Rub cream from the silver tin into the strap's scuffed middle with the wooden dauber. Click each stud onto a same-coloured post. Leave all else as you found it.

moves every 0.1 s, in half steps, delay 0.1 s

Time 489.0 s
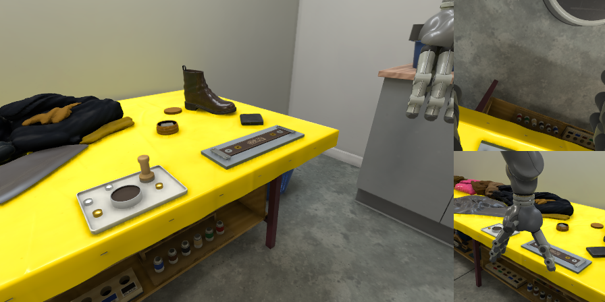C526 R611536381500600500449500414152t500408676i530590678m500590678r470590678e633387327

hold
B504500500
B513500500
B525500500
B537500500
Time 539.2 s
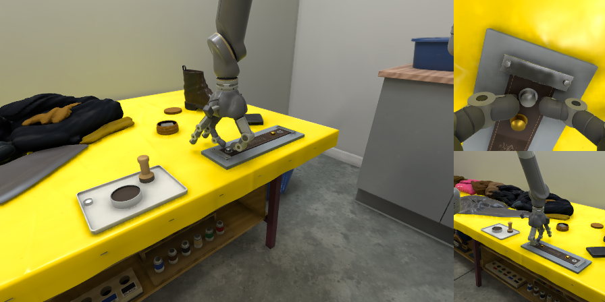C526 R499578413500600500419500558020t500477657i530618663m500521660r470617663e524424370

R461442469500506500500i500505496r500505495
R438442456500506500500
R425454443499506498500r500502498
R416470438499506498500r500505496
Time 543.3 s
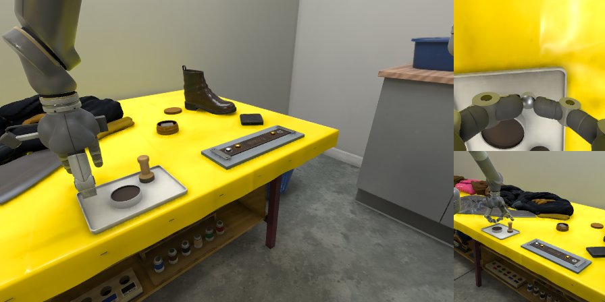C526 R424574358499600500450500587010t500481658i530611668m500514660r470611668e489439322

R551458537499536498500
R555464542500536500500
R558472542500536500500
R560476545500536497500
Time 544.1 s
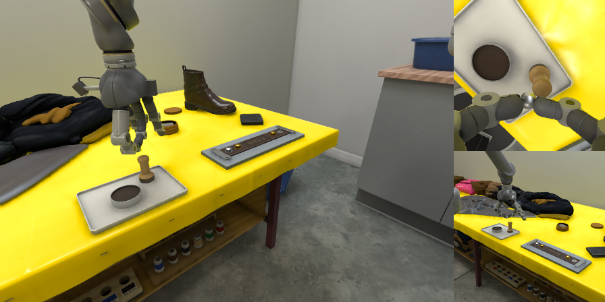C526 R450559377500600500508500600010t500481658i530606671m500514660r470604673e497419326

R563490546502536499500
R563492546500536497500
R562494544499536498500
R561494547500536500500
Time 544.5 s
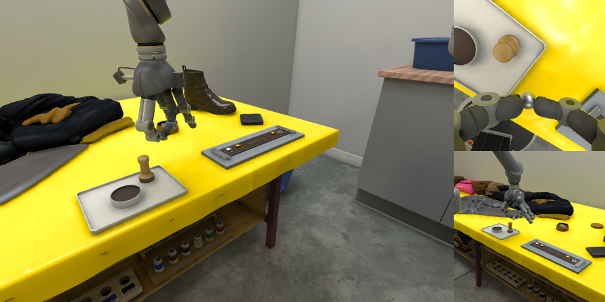C526 R462557386500600500533500594010t500481658i530606671m500514660r470604673e500417329

R562496549500536500500
R561496547500536500500
R562498544502536499500
R563498546502536499500
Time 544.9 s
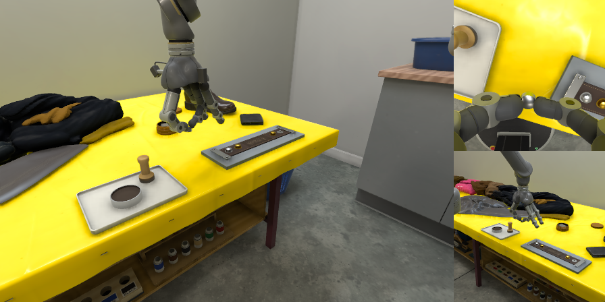C526 R476556397500600500558500581010t500481658i530606671m500514660r470604673e503415335

R563500546500536500500
R561502547500536500500
R563502546500536500500
R562502544500536500500
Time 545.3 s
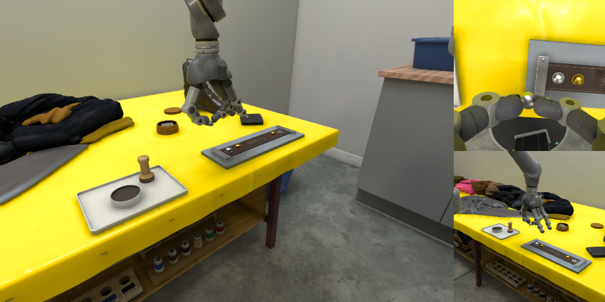C526 R490556407500600500578500562010t500481658i530606671m500514660r470604673e506415341

R563502546500536500500
R561502547500536500500
R561504547502536499500
R563506546502536499500
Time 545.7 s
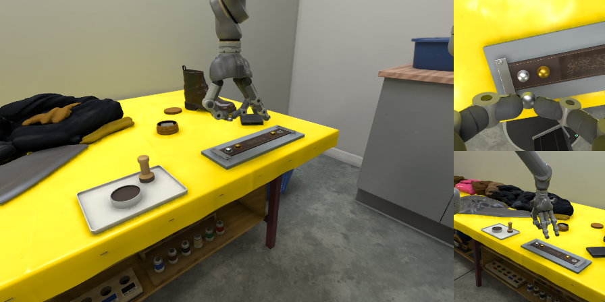C526 R503556417500600500593500538010t500481658i530606671m500514660r470604673e509417348

R563506546500536500500
R561506547500536500500
R561508547500536500500
R562510544500536500500
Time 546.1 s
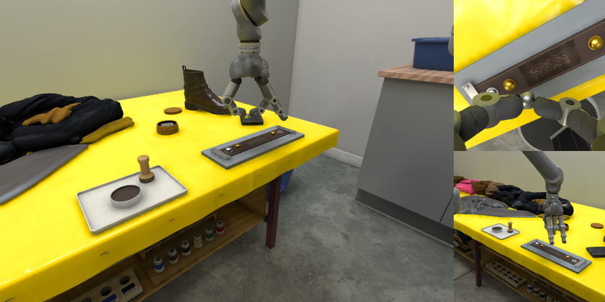C526 R517558428500600500599500510010t500481658i530606671m500514660r470604673e512421356

R562514544502536499500
R560516545502536499500
R559520544500536500500
R559524544501536502500
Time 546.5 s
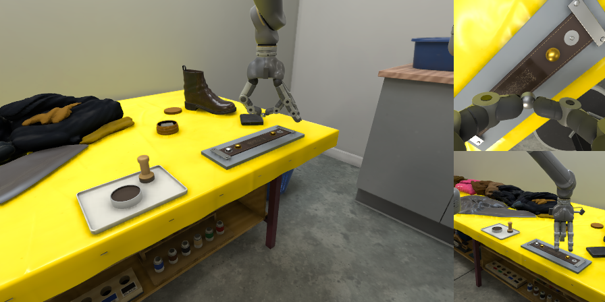C526 R531561438500600500598500482010t500481658i530606671m500514660r470604673e516428364

R558530542503536500500
R551538537502534499500
R538542529500530500500
R527542520500526500500
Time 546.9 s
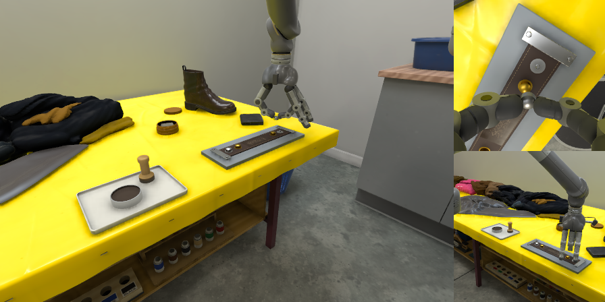C526 R543568447500600500590500456010t500481658i530606671m500514660r470604673e520437373

R514534509500520500500
R505524504503512500500
R501512502503506500500
hold
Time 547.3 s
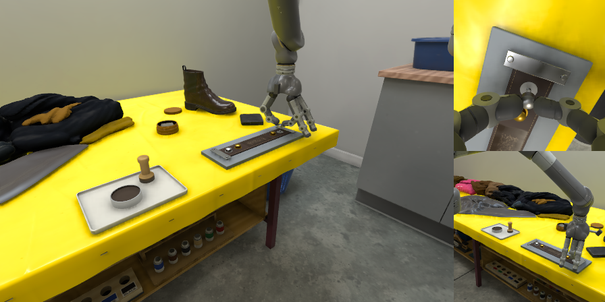C526 R547575450500600500582500442010t500481658i530606671m500514660r470604673e522445376

hold
hold
R499508498
R499516498
R502516499
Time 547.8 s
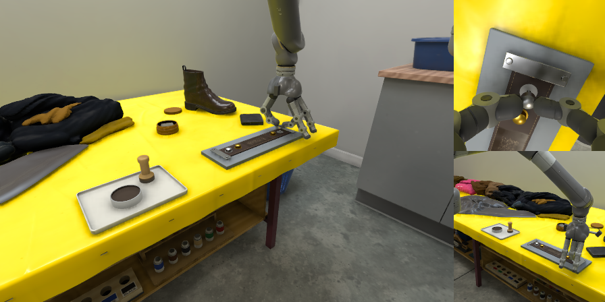C526 R547576450500600500581500442010t500481658i530606671m500514660r470604673e522446377

R500510500
R500510500
R500510500
R500512500
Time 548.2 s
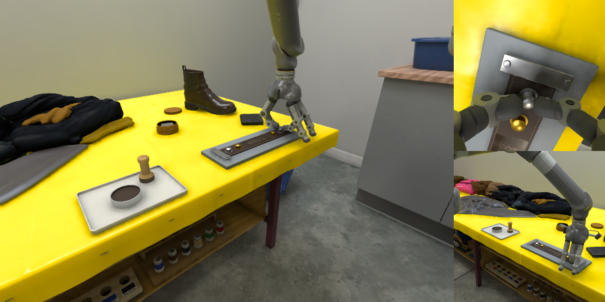C526 R547579450500600500581500442010t500481658i530606671m500514660r470604673e523448377

R499516498
R500520497
R500524497i500499501m500496500
Rm500495500
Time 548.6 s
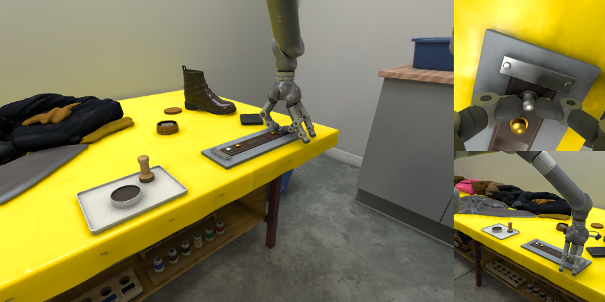C526 R547580450500600501581501442011t500481656i530606671m500515658r470604673e523449378

hold
Ri500502498
hold
Rt500502500i500503498m500496500r500505497
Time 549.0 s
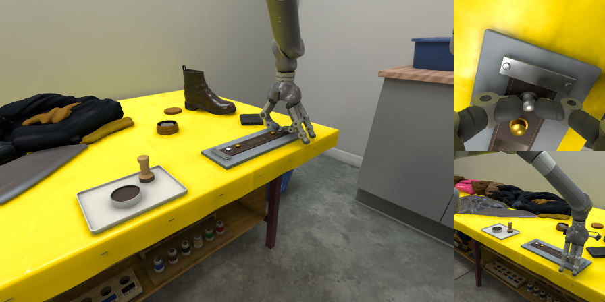C526 R547580450500600501581501442011t500481656i530605672m500515658r470604673e523449378

R499508496t500501500i500500501m500498500r500502499
R499496496t500499500i500498502m500501500r500500501
R498496497t500498500m500502500r500498501
R499496498t500497500m500503500
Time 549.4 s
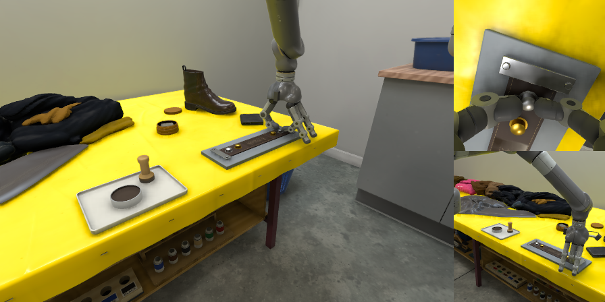C526 R547580450500600500581500442011t500481656i530608670m500515658r470606672e523448377

Ri500506496m500504501r500507496
Rt500498501m500504501r500514490
R500498500t500496501i500513490m500505501r500516488
R502486499t500488501i500509493m500513501r500513490
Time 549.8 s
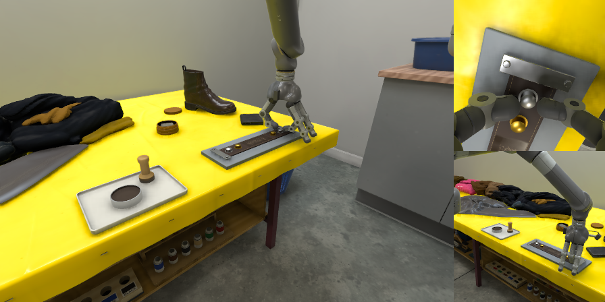C526 R547580450500600500581500442018t500478656i530610669m500519658r470609669e523448377

R500470497t500484506m500520510r500509493
R501444492t500483510i500505496e490462483
R504424485i500505496m500511508r500502498
R508416470t500493505i500505496r500502498
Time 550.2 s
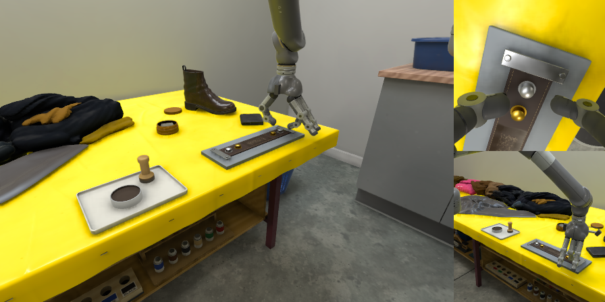C526 R547573449500600501581500442049t500465662i530615665m500537667r470623659e521443375

R514420458i500505496
R515438452i500505496r500504497
R513458456i500505495
R510476466r500502498
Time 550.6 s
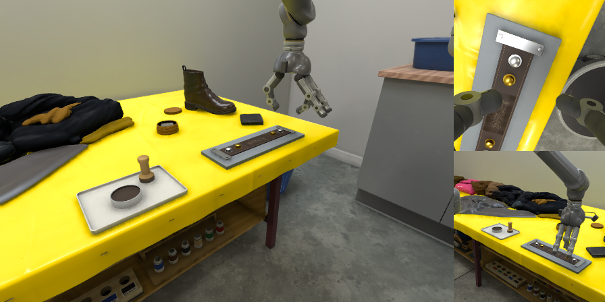C526 R550555439500600501581501442060t500457668i530621660m500540669r470623658e520424366

R506486478t500500499i500504496
R505494489i500503497
R500498497i500503497
hold
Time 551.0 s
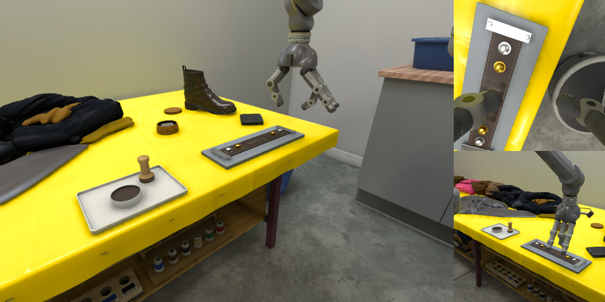C526 R551552435500600501581501442060t500457667i530620661m500540669r470625657e520422364

Ri500503497
Ri500503497
Ri500506494
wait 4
Ri500506495
hold
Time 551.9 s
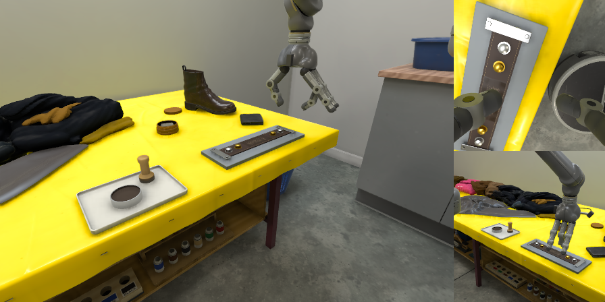C526 R551552435500600500581500442060t500458667i530619662m500540669r470625657e520422364

Ri500503497
Ri500503497
hold
hold
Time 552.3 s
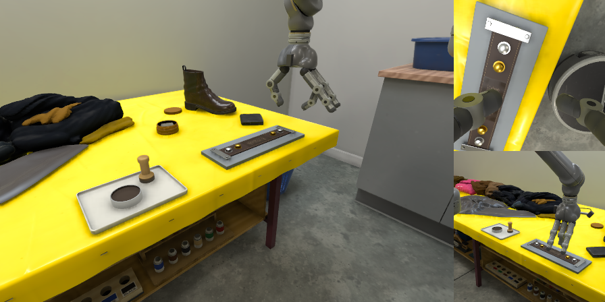C526 R551552435500600500581500442060t500458667i530623658m500540669r470625657e520422364

done
